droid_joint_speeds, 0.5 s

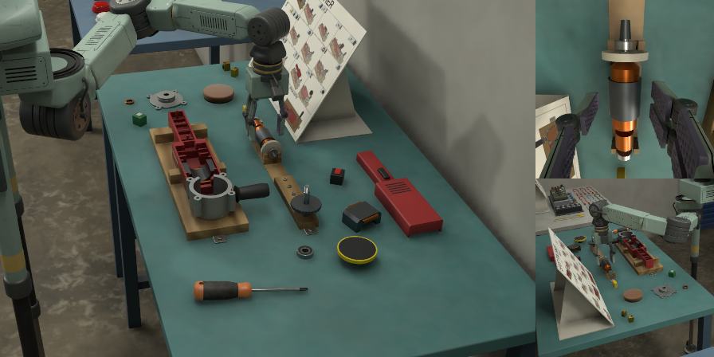R joints -59 100 78 111 76 97 37, 675 19 57, 0 0 -100, -100 0 0, 56. Torso joints 617. Base. Camera 178 -1494 974, 26 79 -55, 95 -30 3

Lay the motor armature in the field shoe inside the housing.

[0.00, -0.02, 0.03, 0.01, 0.02, -0.02, 0.00, 0.53, 0.000, 0.000, 0.000, 0.000]
